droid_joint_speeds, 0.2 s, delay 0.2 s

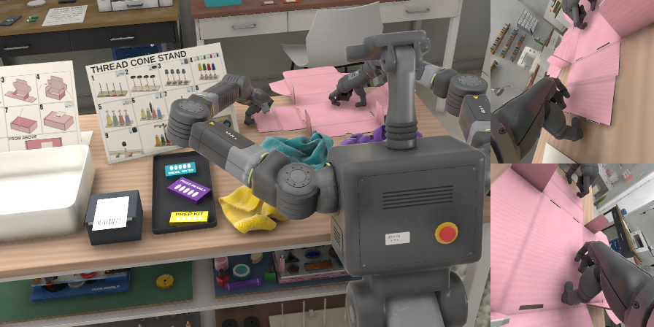R joints 110 16 -89 46 112 -60 -52, 741 -67 0, 18 -4 -98, 30 95 1, 30, tips 16 16 107, 16 78 108, 6 44 74, -10 40 66, -21 39 59. L joints 125 46 -115 81 104 -33 -23, 711 239 6, 30 8 -95, -65 75 -14, 29, tips 16 -17 107, 16 -78 108, 6 -44 74, -10 -40 66, -22 -39 60. Torso joints 102. Base. Camera -811 390 856, 83 -5 -56, -10 -99 -5

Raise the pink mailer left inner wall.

[0.00, 0.00, 0.00, 0.00, 0.00, 0.00, 0.00, 0.67, 0.000, 0.000, 0.000, 0.000, 0.000, 0.000, 0.000, 0.000, 0.000, 0.000, 0.000, 0.000, 0.000, 0.000, 0.000, 0.01, -0.04, -0.01, 0.01, -0.04, 0.01, 0.08, 0.70, 0.000, 0.000, 0.000, 0.000, 0.000, 0.000, 0.000, 0.000, 0.000, 0.000, 0.000, 0.000, 0.000, 0.000, 0.000, 0.000, 0.000, 0.000, 0.00]
